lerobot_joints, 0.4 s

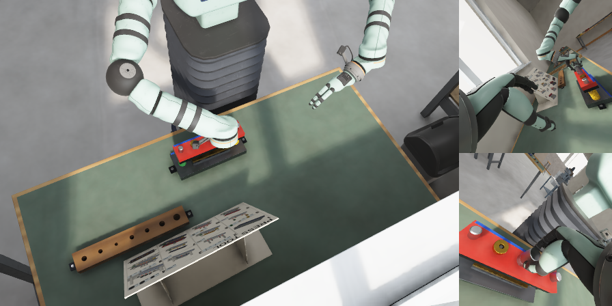R joints 68 49 -86 86 148 -105 -89, 368 -203 150, -2 -3 -100, -97 22 1, 11, tips 12 22 104, 13 53 105, 6 38 53. L joints 44 61 -54 98 144 -42 -48, 456 125 254, 0 -53 -85, -37 79 -49, 69, tips 13 2 105, 20 -80 105, 5 -81 105. Torso joints 426. Base. Camera 923 -454 1229, -38 23 -89, 44 90 4
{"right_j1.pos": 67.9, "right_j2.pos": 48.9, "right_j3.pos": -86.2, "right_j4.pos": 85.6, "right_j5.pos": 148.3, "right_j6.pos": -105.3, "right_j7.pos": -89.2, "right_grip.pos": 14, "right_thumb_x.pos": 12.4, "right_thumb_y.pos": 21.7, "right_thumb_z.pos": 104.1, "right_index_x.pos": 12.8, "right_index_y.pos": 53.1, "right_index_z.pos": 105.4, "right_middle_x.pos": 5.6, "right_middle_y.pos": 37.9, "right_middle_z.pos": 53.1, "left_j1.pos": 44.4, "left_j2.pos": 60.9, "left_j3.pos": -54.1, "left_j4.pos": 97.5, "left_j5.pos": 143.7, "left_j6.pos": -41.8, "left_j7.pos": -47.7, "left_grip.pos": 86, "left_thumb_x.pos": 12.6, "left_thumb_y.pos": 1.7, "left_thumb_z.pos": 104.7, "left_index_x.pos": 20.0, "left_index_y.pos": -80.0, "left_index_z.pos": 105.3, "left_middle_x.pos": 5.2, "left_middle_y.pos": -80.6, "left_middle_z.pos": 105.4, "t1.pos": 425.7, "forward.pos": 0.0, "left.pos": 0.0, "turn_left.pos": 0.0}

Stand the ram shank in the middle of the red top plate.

{"right_j1.pos": 60.0, "right_j2.pos": 61.3, "right_j3.pos": -81.0, "right_j4.pos": 94.8, "right_j5.pos": 140.5, "right_j6.pos": -72.5, "right_j7.pos": -68.9, "right_grip.pos": 0, "right_thumb_x.pos": 14.5, "right_thumb_y.pos": 37.6, "right_thumb_z.pos": 99.3, "right_index_x.pos": 15.9, "right_index_y.pos": 36.9, "right_index_z.pos": 100.1, "right_middle_x.pos": 5.6, "right_middle_y.pos": 37.9, "right_middle_z.pos": 53.1, "left_j1.pos": 44.4, "left_j2.pos": 60.7, "left_j3.pos": -54.1, "left_j4.pos": 97.3, "left_j5.pos": 143.8, "left_j6.pos": -41.9, "left_j7.pos": -47.8, "left_grip.pos": 86, "left_thumb_x.pos": 12.4, "left_thumb_y.pos": 2.6, "left_thumb_z.pos": 104.9, "left_index_x.pos": 20.0, "left_index_y.pos": -81.0, "left_index_z.pos": 105.4, "left_middle_x.pos": 5.1, "left_middle_y.pos": -80.4, "left_middle_z.pos": 105.4, "t1.pos": 426.4, "forward.pos": 0.1, "left.pos": -0.1, "turn_left.pos": 0.0}
